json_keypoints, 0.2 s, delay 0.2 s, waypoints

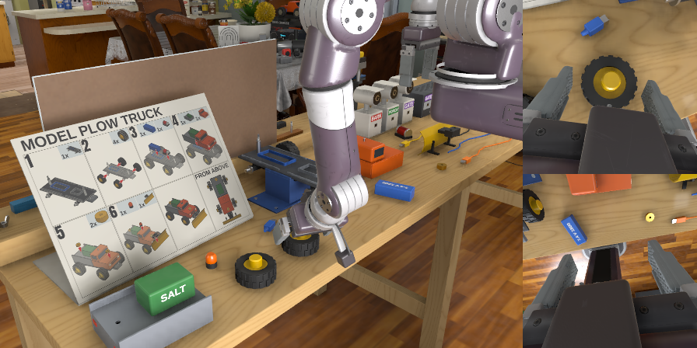R 326 -126 1068, 0 0 -100, 0 -100 0, 94. L 286 333 841, 63 -31 -71, -44 -90 0, 92. Base. Camera -255 950 1329, 67 -63 -40, -69 -72 -2
{"right": {"points": [326.2, -125.9, 1188.1, 326.0, -69.1, 1068.0, 326.1, -183.1, 1068.2]}, "left": {"points": [209.9, 369.9, 926.3, 261.3, 282.4, 841.3, 310.4, 383.0, 841.2]}, "base": [0.0, 0.0, 0.000]}

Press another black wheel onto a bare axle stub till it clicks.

{"right": {"points": [326.0, -126.7, 1187.8, 325.9, -69.7, 1067.8, 325.9, -183.7, 1067.8]}, "left": {"points": [221.1, 363.1, 906.5, 272.7, 276.1, 821.1, 321.7, 376.7, 821.4]}, "base": [0.1, -0.1, 0.001]}
